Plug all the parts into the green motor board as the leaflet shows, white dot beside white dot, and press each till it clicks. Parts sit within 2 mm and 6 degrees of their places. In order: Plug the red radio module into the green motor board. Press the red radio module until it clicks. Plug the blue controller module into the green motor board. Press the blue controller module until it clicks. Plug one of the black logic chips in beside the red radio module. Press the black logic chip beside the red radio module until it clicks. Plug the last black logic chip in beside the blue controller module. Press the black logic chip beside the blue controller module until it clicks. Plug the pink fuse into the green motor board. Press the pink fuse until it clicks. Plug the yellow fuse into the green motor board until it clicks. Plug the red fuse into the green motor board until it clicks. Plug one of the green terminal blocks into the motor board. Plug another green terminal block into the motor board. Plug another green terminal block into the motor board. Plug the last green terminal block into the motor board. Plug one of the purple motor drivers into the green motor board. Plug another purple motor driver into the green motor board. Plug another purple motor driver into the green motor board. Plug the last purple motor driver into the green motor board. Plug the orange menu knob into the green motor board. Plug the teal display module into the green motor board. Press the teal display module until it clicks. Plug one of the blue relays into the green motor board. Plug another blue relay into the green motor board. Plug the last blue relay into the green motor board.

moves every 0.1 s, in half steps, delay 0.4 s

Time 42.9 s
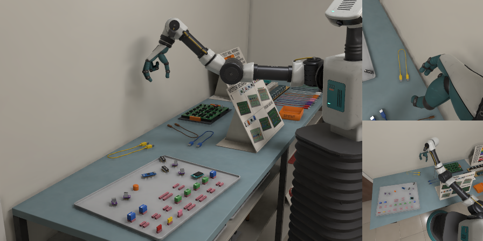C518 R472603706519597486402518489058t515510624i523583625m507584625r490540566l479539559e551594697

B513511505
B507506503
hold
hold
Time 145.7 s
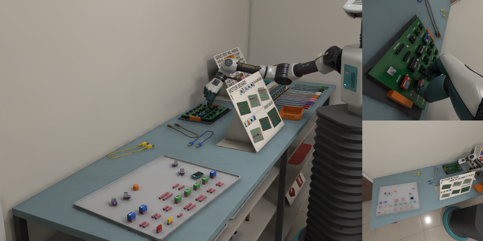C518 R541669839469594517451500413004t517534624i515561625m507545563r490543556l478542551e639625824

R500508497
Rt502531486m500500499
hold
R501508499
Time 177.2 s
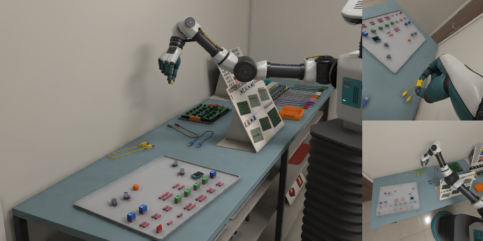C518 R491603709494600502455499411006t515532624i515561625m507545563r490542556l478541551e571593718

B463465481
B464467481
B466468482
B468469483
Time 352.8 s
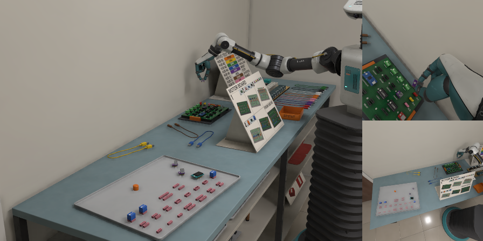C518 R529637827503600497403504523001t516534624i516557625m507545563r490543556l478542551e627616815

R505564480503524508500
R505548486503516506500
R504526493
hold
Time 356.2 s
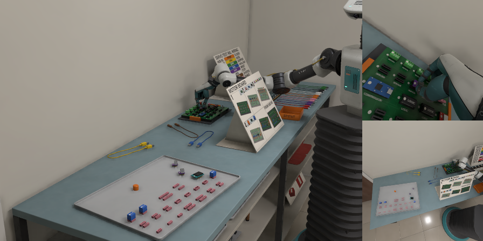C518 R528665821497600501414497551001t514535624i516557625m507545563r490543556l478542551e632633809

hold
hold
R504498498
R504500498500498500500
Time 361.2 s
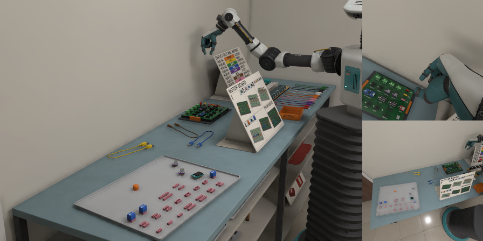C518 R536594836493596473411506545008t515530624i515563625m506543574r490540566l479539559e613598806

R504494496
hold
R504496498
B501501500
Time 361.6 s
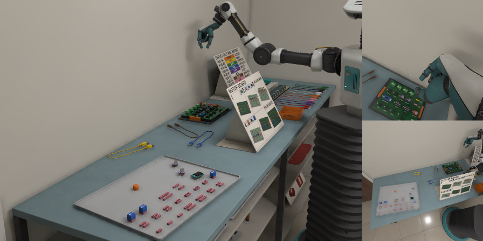C518 R532587827492594468410507543008t515530624i515563625m506543574r490540566l479539559e607592797

B505504500
B512510500
B521518500
B528524500
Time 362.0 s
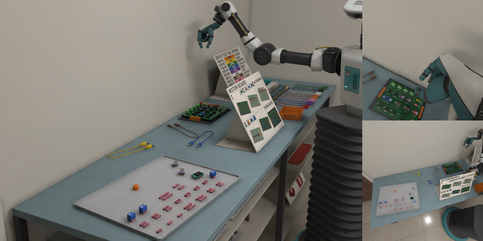C518 R532587827491594468410507543008t515530624i515563625m506543574r490540566l479539559e607593797

B535530500
B540534501
B545538500
B548541500
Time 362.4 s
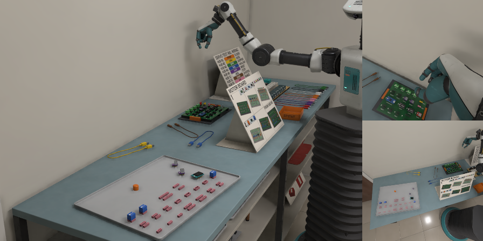C518 R527587816491594468410506543008t515530624i515563625m506543574r490540566l479539559e602593788

B549542500
B550543501
B549542500
B546539500
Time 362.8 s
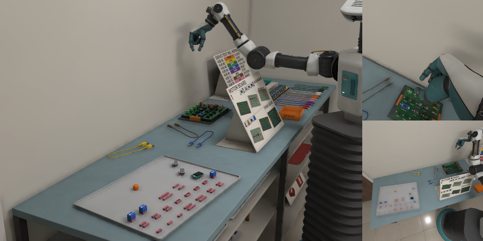C518 R517587797491594468410506543008t515530624i515563625m506543574r490540566l479539559e591593767

B542536500
B537531501
B531526500
B524520500
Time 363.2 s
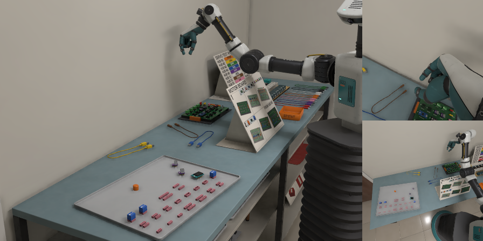C518 R505587772492594468410506543008t515530624i515563625m506543574r490540566l479539559e580593743

B517514500
B508507500
hold
hold
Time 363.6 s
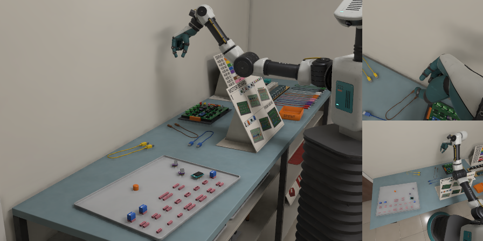C518 R497587757492594468410506543008t515530624i515563625m506543574r490540566l479539559e572593727

hold
hold
R501496490500500500500
R503496494
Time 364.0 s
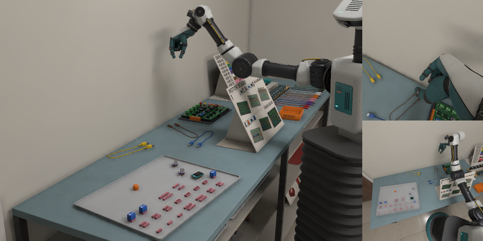C518 R496587756491594468410506543008t515530624i515563625m506543574r490540566l479539559e571593725

hold
hold
R490502475500506497500i500501500
R472506448500512494500
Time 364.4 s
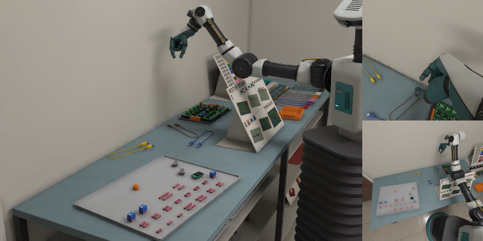C518 R496587754492594468410507543008t515530624i515563625m506543574r490540566l479539559e571593724

R456512417502516491500
R451514405504520490500
R452520395504522490500
R456520390505524491500
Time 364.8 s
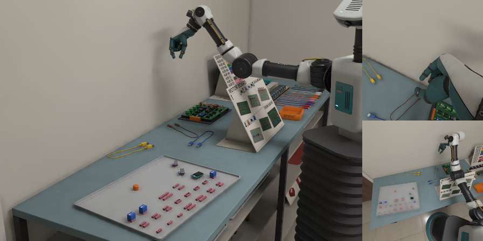C518 R493588751492594468412508546009t515530624i515564625m506543574r490540566l479539559e569593721

R463524389507526493500
R466528388508526494500
R472534388508526497500
R476536386508526497500
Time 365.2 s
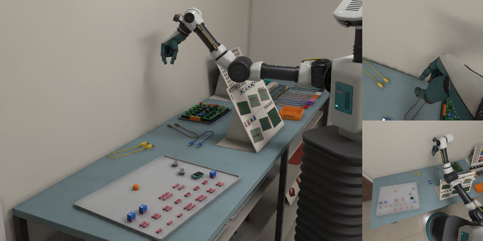C518 R484592732494595471420512558009t515530624i515564625m506543574r490540566l479539559e562595706

R483542388507526498500
R487546389507526501500
R495554393507526504500
R501558395507526504500
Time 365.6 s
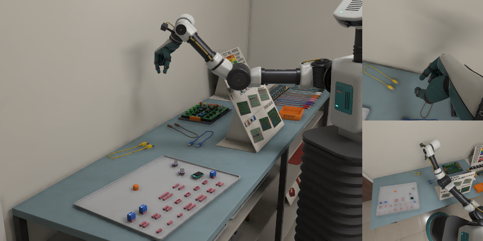C518 R477599711492597477432511572009t515530624i515564625m506543574r490540566l479539559e559600689

R506564398506526505500
R511566402506526505500
R518574406505526507500
R522578410503526508500
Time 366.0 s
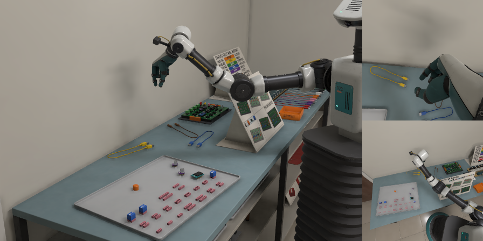C518 R475609691487598484445507583009t515530624i515564625m506543574r490540566l479539559e559608674

R528584415503526508500
R533584422502524510500
R539586430500524508500
R543590434499524510500
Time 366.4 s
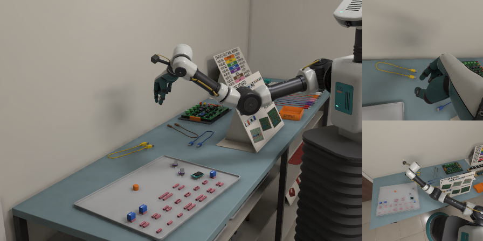C518 R477623673481598489460502592009t515530624i515564625m506543574r490540566l479539559e564619661

R548594441498524509500
R551596447498522509500
R553592456499520507500
R549584466499518507500
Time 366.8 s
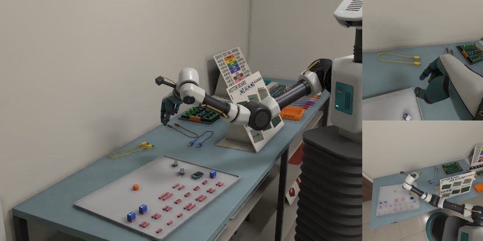C518 R483640660473596494475499597009t515530624i515564625m506543574r490540566l479539559e573631652

R540568477499514504500
R528550487499510504500
R515526492499506501500
R507510498
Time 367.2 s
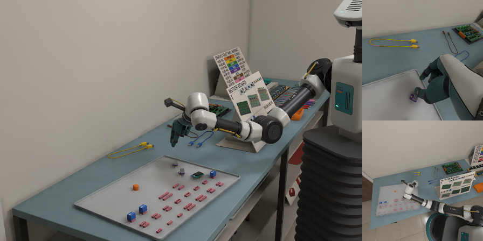C518 R492658651467594497489499599009t515530624i515564625m506543574r490540566l479539559e583642647

hold
hold
hold
R496510499
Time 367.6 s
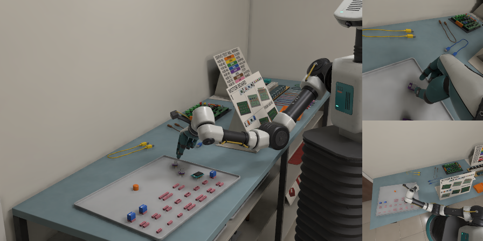C518 R495665649466594498494500600009t515530624i515564625m506543574r490540566l479539559e587646646

R490522499500498500500
R489528498
R493522499
R496516499
R499512499
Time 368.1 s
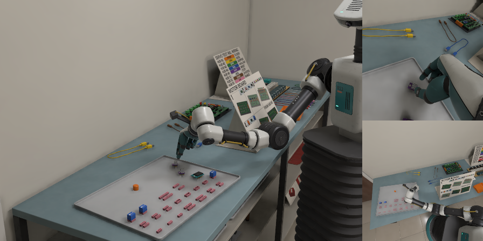C518 R495667649466594498494500600009t515530624i515564625m506543574r490540566l479539559e586646647

hold
hold
R501496499
hold
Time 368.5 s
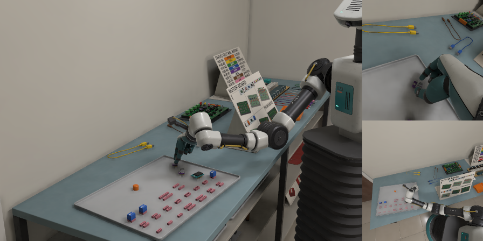C518 R493672649466594498493500600009t515530624i515564625m506543574r490540566l479539559e586646647

hold
R503496500t500505500i500495500
hold
Rt500505500i501495500
Rt500504500i501494500
Rt500502499i500497499
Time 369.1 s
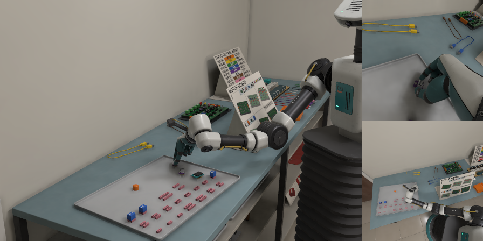C518 R493672649466594498493500600008t515531624i515563626m506543574r490540566l479539559e586646647

Rt501507497i501492497m500500499r500500498l500500499
Rt501513495i502488495m500500497r500500497l501500497
Rt501514495i502487495
R503494500m500500497r500500497
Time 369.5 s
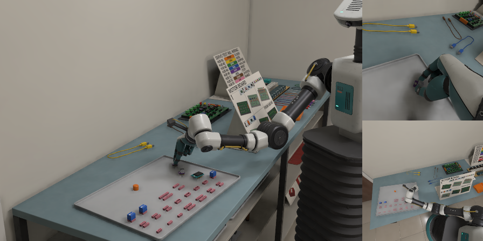C518 R493672649466594498493500600002t515534625i516559626m506543574r490540566l479539559e586646647

R503490500m500500497r500500497l500500498
R503484500m500500497l500500498
R501476499t502513496m500500497r500500497l500500498
R500464500m500500497r500500497l500501498
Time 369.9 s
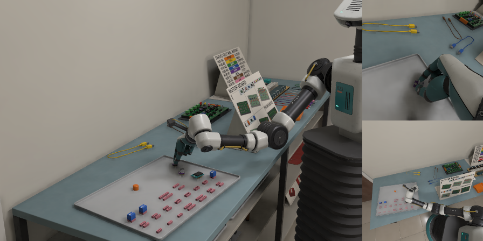C518 R493672649466594498493500600001t515535624i516558625m507543571r490540562l479540556e586646647

R496450502500498500500
R489430509501496499500m500500497r499501498l500501498
R477412520501492496500
R467400530500488494500
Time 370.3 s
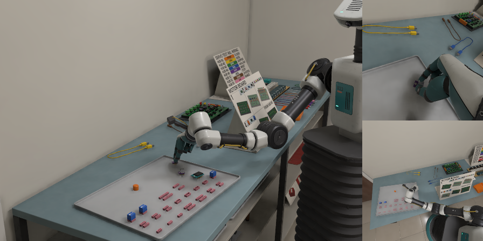C518 R492669649466594498493500600001t515535624i516558625m507544567r491540559l479540554e585645647

R459396539500486494500m500501498r500501499l500501499
R460398547498484493500
R460398553500482492500
R463398561497480492500r500502499l500500499
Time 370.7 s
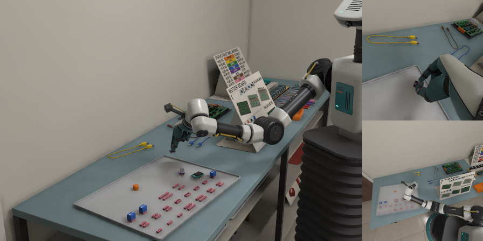C518 R487652653469595496487500599001t515535624i516558625m507544565r490541557l478541552e579638648

R466402567497480492500
R471406576495480493500
R476410580494478495500
R480416585494478495500
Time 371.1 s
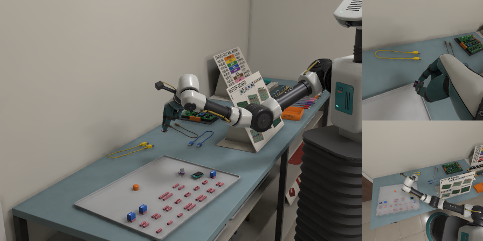C518 R480636662474596492477502597001t515535624i516558625m507545563r490542556l478542551e569626654

R486418590493478496500
R489422595490478496500
R496428599490476496500
R502434602490476499500
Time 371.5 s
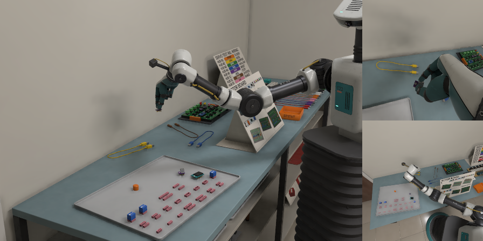C518 R475618679481597484462508592001t515535624i516558625m507545563r490543556l478542551e562614664

R508438604490476502500
R512444608489476503500
R520448609487476505500
R524454611489474506500
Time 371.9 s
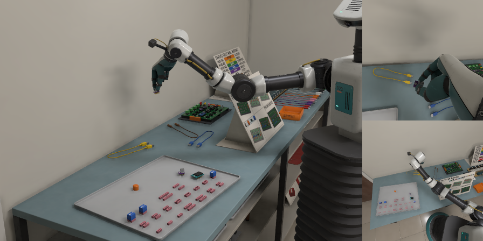C518 R474605698486596475449514585001t515535624i516558625m507545563r490543556l478542551e558603677

R529458610489474509500
R535462610491476510500
R541464610492476515500
R546468607494476516500
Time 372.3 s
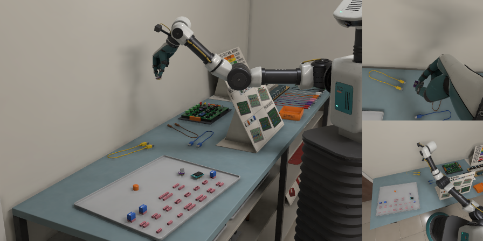C518 R477596719488593466435519574001t515535624i516558625m507545563r490543556l478542551e559596693

R552472604497478516500
R553474594498480514500
R548476578501484514500
R537480552501488511500
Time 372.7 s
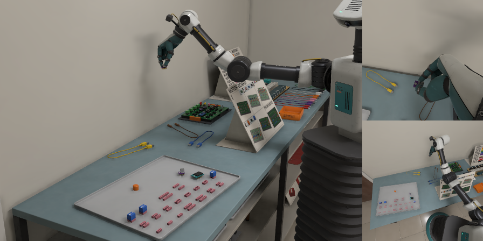C518 R484590739487590459422516561001t515535624i516558625m507545563r490543556l478542551e563593710

R521488524
hold
R503498497
hold
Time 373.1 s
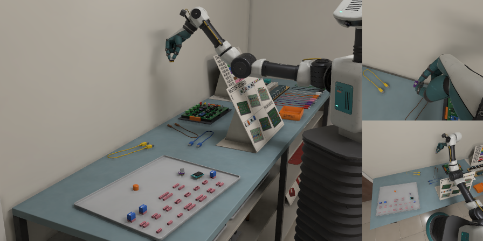C518 R491587753484589458416510554001t515535624i516558625m507545563r490543556l478542551e570592723

hold
B498498500
B494494499
B489489497
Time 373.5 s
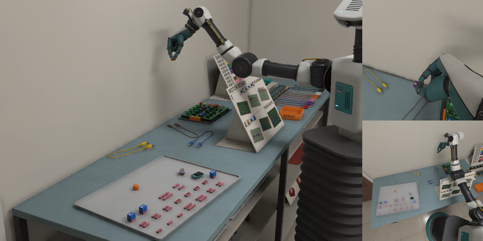C518 R491587753483589458416509553001t515535624i516558625m507545563r490543556l478542551e570592724

B485485496
B481481495
B477478494
R504496496 B474475493
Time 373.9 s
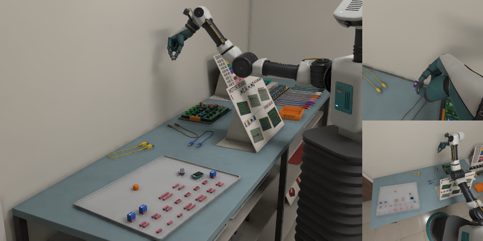C518 R493587756483589458416509553001t515535624i516558625m507545563r490543556l478542551e572592728

B472472492
B469470491
B468469491
B467468491
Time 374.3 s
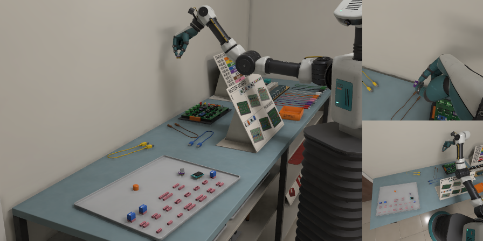C518 R500587772483589458417510555001t515535624i516558625m507545563r490543556l478542551e578592741

B467467491
B466467492
B467468492
B469469492
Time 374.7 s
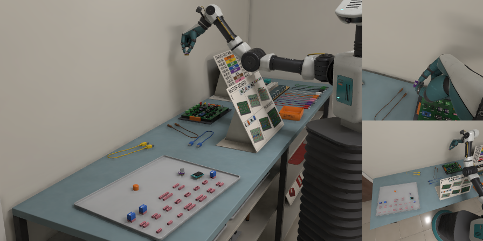C518 R510587794481589458418509557001t515535624i516558625m507545563r490543556l478542551e588592760

B472472492
B474475493
B477478494
B481481495
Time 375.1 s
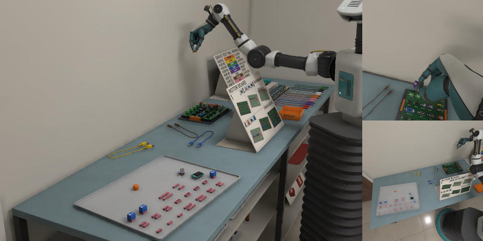C518 R522587815480589459420510559001t515535624i516558625m507545563r490543556l478542551e598592779

B485485496
B489490497
B494494498
hold
